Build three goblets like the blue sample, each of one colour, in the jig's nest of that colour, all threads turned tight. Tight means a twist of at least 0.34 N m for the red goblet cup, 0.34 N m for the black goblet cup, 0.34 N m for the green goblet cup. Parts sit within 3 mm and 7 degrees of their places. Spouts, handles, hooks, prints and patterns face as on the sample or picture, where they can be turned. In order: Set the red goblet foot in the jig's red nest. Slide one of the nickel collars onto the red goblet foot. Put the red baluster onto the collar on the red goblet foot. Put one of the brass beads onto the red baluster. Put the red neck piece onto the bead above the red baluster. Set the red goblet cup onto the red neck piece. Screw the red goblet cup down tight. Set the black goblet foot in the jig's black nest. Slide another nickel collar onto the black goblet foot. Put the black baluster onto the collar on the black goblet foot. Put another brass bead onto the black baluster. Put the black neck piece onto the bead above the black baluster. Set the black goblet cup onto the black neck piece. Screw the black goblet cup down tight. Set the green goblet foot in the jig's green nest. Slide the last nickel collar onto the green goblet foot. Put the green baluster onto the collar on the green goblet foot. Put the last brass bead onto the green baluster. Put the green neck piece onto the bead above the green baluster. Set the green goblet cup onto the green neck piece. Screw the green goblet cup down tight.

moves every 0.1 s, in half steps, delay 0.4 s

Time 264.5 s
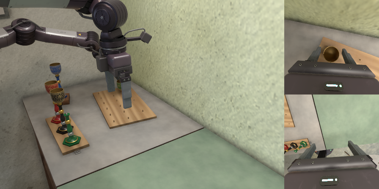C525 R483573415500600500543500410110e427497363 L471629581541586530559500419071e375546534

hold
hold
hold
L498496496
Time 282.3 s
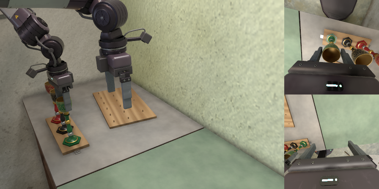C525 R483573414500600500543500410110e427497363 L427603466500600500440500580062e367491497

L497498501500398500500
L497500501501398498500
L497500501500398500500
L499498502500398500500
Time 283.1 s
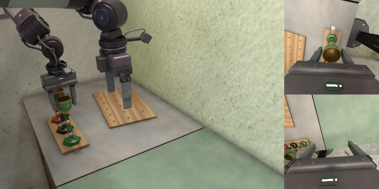C525 R483573415500600500543500410110e427497363 L427603467500600500423500437062e372499509

L497498501500398500500e509520511
L497500501500398500500
L497500501500398500500
L497498501500398500500e511520509
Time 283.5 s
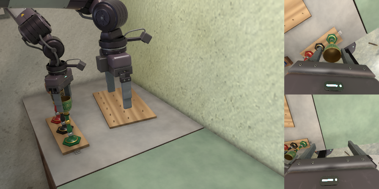C525 R483573415500600500543500410110e427497363 L427603467500600500481500402062e374505513

L497498501500398500500
L497500501500398500500e508516506
L497500501500398500500e504502498
L497498501500398500500
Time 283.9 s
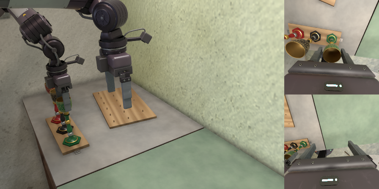C525 R483573415500600500543500410110e427497363 L427603467500600500564500423062e375509516

L496498499500398500500e502498494
L497500501500398500500e502496494
L497498501500398500500e502498497
L497500501500398500500e502500497
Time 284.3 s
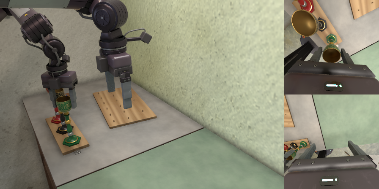C525 R483573415500600500543500410110e427497363 L427603467500600500598500481062e376512517

L497500501500398500500
L497498501500398500500e503506502
L497498501500400500500e501498498
L496498499500416500500
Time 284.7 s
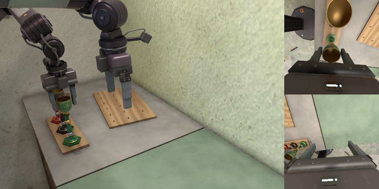C525 R483573415500600500543500410110e427497363 L427603467500600500583500556062e376511517

L496500499498436499500e504510505
L497500501498464499500
L497500501500488500500
hold
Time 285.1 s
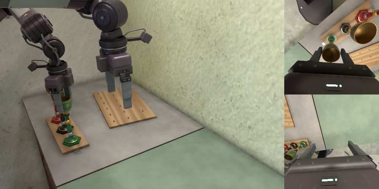C525 R483573415500600500543500410110e427497363 L427603467500600500510500599062e377512517

hold
L497498501500502500485
hold
hold
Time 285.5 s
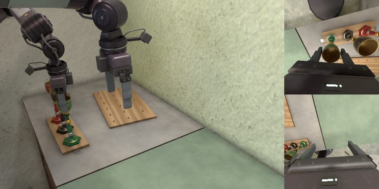C525 R483573415500600500543500410110e427497363 L427603467500600500479500598062e377513518

hold
hold
hold
hold
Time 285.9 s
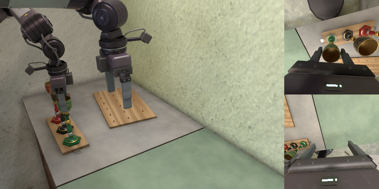C525 R483573415500600500543500410110e427497363 L427603467500600500480500598062e377513518

L497498501498500499494
hold
hold
L498498499500516500500
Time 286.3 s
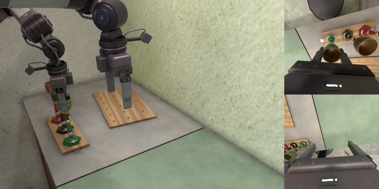C525 R483573415500600500543500410110e427497363 L427603467500600500480500598052e377513518

L498498499500546500500
L497498501500572500500
L497498501498592499500e493482488
L497498501498600499500
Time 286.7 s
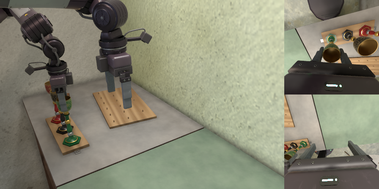C525 R483573415500600500543500410110e427497363 L427603467500600500481500598052e377513518

L496500499500604500500
L496500499500604500500e495478482
L497498501500604500500
L497498501500604500500
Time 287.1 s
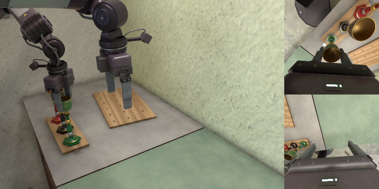C525 R483573415500600500543500410110e427497363 L427603467500600500539500592052e376510517

L497498501500604500500e493480481
L497498501500604500500
L496498499500604500500e493478478
L496498499500602500500
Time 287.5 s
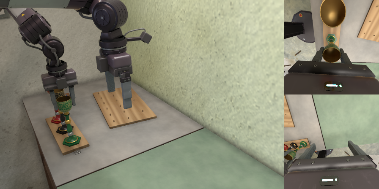C525 R483573415500600500543500410110e427497363 L427603467500600500589500545052e374505513

L496498502500602500500
L496498502502604501500e494478472
L496498502502604501500
L496498502502604501500
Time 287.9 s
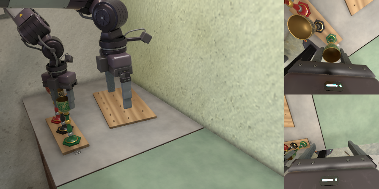C525 R483573415500600500543500410110e427497363 L427603466501600500591499458052e372500509

L496498502503604499500
L498498503501604498500e498490482
L498498503501604498500e502498489
L498498503503604499500e504500491
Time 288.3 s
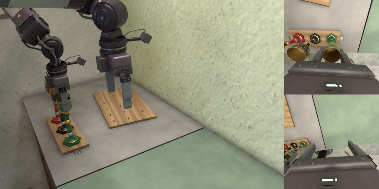C525 R483573414500600500543500410110e427497363 L427603466500600499534499406052e370496505

L499498502503604499500e504500491
L499498502501602498500e503498492
L496498502501602498500e504500498
L496498502501604498500e502500497
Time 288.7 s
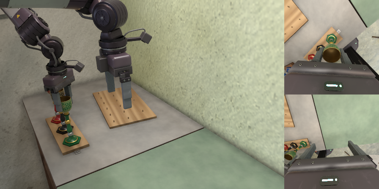C525 R483573414500600500543500410110e427497363 L427603466500600499465499406052e368493502

L499498502501604498500e504502498
L499498502501604498500e504502498
L497498501501604498500e502500497
L497498501498604499500
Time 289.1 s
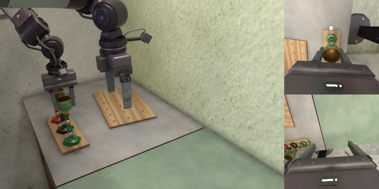C525 R483573415500600500543500410110e427497363 L427603466500600500405500469052e368493501

L497498501500604500500
L497500501501594498500
L497498501500578500500
L497498501500552500500
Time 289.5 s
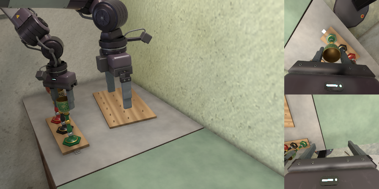C525 R483573415500600500543500410110e427497363 L427603467500600500411500546052e368493500

L499498502500522500500
hold
hold
hold
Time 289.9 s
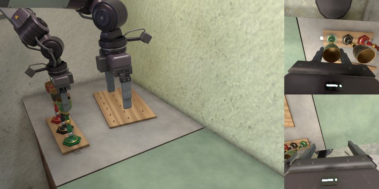C525 R483573414500600500543500410110e427497363 L427603466500600500454500589052e367490495

L497498501500500500511
hold
hold
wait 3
L497500501498484499500
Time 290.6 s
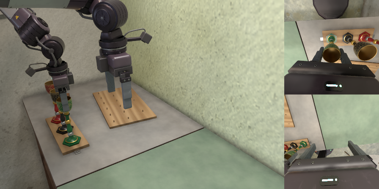C525 R483573415500600500543500410110e427497363 L427603467499600500463500593052e367489494

L497500501498454499500
L496500502500426500500
L497498501500408500500
L497498501500400500500
